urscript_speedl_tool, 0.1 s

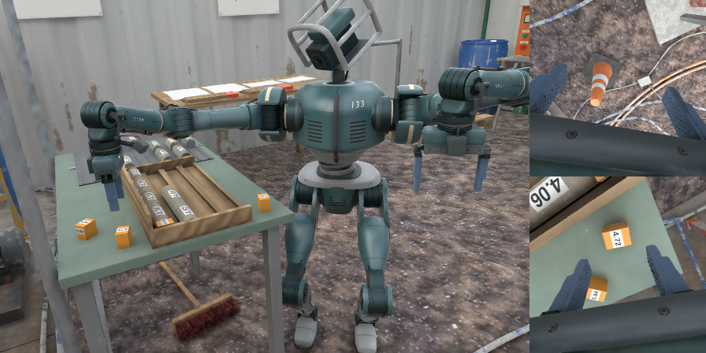R -379 386 874, 0 100 0, 17 0 -98, 64. L 371 344 781, 0 100 0, 98 0 -22, 110. Base. Camera 507, -2 37 93, 100 5 0

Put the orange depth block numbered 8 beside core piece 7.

speedl(in_tool([-0.005, -0.009, 0.183, -0.02, -0.04, 0.00]), a=5) # right
rq_move(107) # right
speedl(in_tool([0.000, 0.000, 0.000, 0.00, 0.00, 0.00]), a=5) # left
rq_move(0) # left
set_base([0.000, 0.000, 0.00])
